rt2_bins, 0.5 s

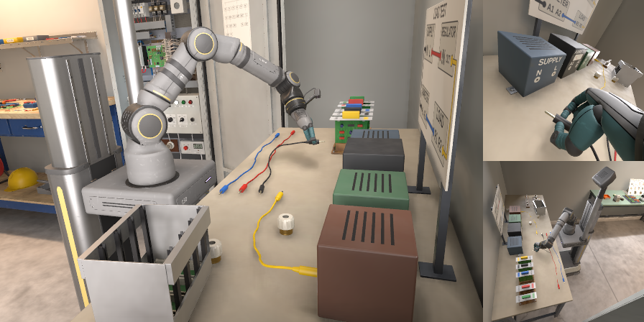R 480 245 62, 34 8 -94, 21 -98 0, 2, tips 15 28 90, 15 47 92, 6 38 52. Base. Camera 636 -840 372, -33 89 -31, 94 32 -7

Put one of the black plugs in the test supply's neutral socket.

0 154 96 114 126 131 84 254 128 128 128 128 128 128 128 128 128 128 128 128
